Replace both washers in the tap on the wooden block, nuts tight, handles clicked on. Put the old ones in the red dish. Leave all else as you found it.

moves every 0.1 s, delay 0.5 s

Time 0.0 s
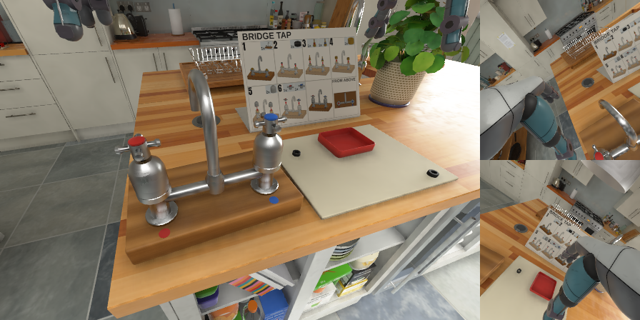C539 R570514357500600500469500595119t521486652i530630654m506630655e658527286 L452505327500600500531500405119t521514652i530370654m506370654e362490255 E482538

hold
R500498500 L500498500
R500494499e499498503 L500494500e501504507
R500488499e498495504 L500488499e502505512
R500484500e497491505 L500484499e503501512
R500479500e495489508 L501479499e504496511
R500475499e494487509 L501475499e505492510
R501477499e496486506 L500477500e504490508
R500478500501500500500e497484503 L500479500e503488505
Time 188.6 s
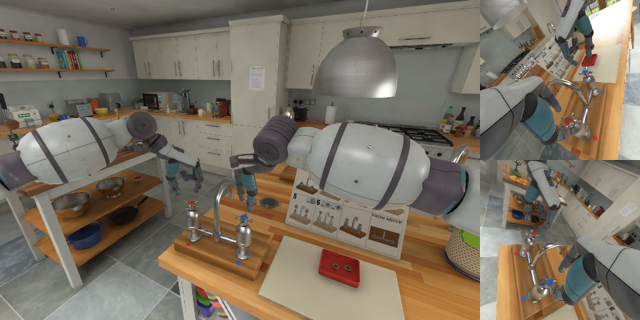C523 R503587386500600501464499593021t521530653i523586655m509555588e608547298 L451589409500600500406500465021t521471653i522413655m509446589e355554318 E523522

R505491471 L475491484t500503500
R503496484 L486496492
hold
hold
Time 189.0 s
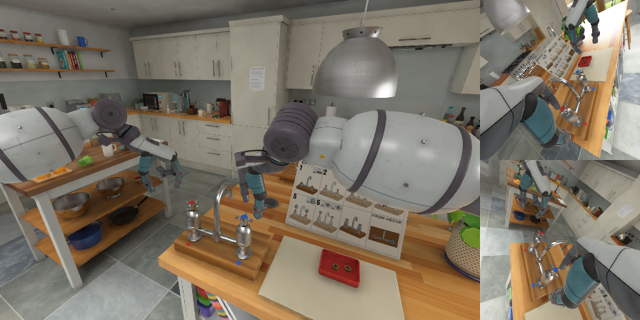C523 R506579368500600501464499593037t521519653i522597655m509554592e618543291 L436581399500600500406500465036t521481653i521402655m509446593e345551305 E523522

hold
hold
hold
R499499498 L499499498
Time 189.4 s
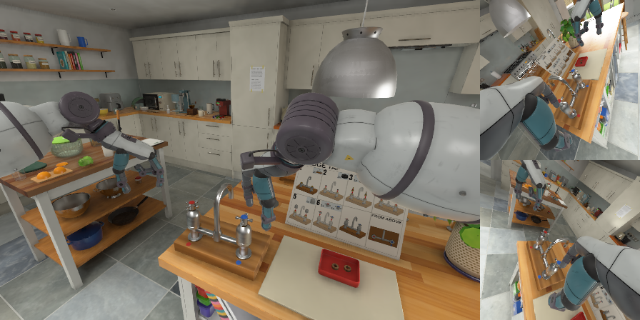C523 R508575356500600501464499593046t521513653i522603655m509554593e623540286 L425577392500600500406500465045t522487653i521397655m509446593e339549296 E523522

hold
R499500500 L500500499
hold
hold
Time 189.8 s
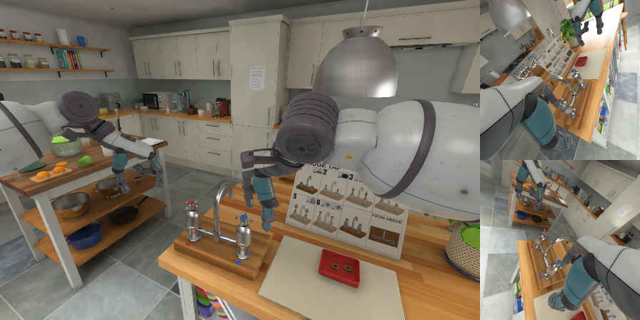C523 R508575355500600500464500593046t521513653i522603655m509554593e623540286 L425577392500600500406500465045t521487653i521397655m509446593e339549296 E523522

hold
hold
hold
hold
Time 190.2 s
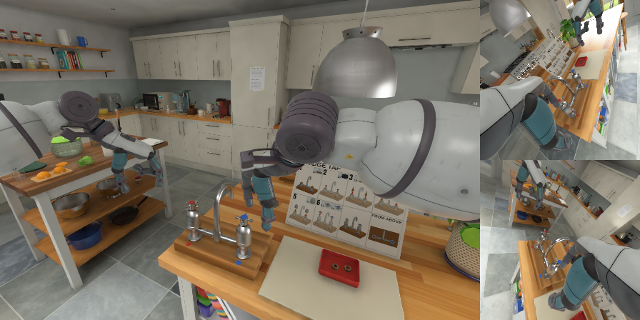C523 R508575355500600500464500593046t521513653i522603655m509554593e623540286 L425576392500600500406500465045t521487653i521397655m509446593e339549296 E523522

hold
hold
hold
hold
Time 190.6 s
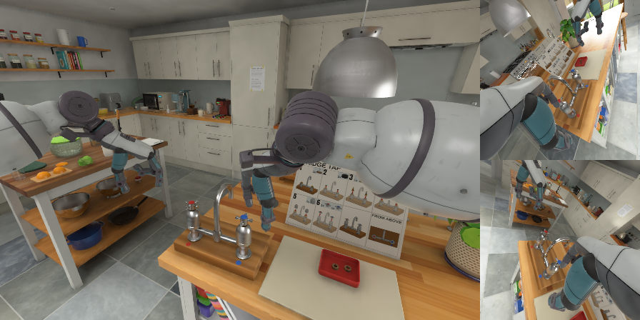C523 R508575355500600500464500593046t521513653i522603655m509554593e623540286 L425576392500600500406500465045t521487653i521397655m509446593e339548296 E523522

hold
hold
hold
hold
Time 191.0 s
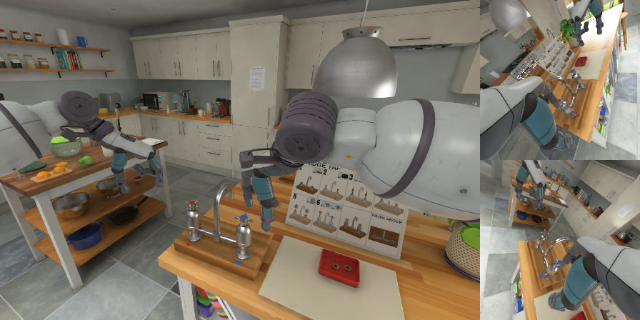C523 R508575355500600500464500593046t521513653i522603655m509554593e623540286 L425576392500600500406500465045t521487653i521397655m509446593e339548296 E523522

done
